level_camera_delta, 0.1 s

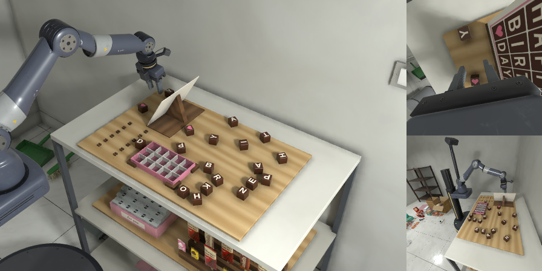R -189 988 1504, 13 98 17, 77 1 -63, 43. Base. Camera 1085, 0 63 77, 100 0 0

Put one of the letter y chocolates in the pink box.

R525513542503500497500 B500500500
